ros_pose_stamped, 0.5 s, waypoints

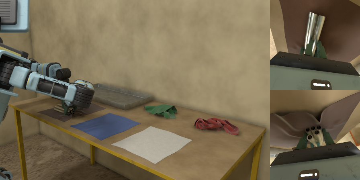R 458 -103 820, -1 57 -82, -100 -2 0, 49. L 469 -47 843, -1 -1 -100, 100 2 -1, 16. Base. Camera -407 -1411 1366, 73 64 -26, 66 -75 1
right_pose: {position: {x: 0.4578, y: -0.1035, z: 0.8196}, orientation: {x: -0.680, y: 0.669, z: 0.214, w: 0.210}}
right_gripper: {position: 0.0491}
left_pose: {position: {x: 0.4690, y: -0.0468, z: 0.8434}, orientation: {x: -0.700, y: -0.714, z: 0.007, w: 0.001}}
left_gripper: {position: 0.0157}
base: {forward: 0.0000, left: 0.0000, turn_left: 0.000}

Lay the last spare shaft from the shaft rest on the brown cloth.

right_pose: {position: {x: 0.4579, y: -0.1035, z: 0.8194}, orientation: {x: -0.680, y: 0.669, z: 0.213, w: 0.211}}
right_gripper: {position: 0.0478}
left_pose: {position: {x: 0.4691, y: -0.0466, z: 0.8436}, orientation: {x: -0.700, y: -0.714, z: 0.004, w: 0.001}}
left_gripper: {position: 0.0309}
base: {forward: 0.0001, left: -0.0002, turn_left: 0.000}
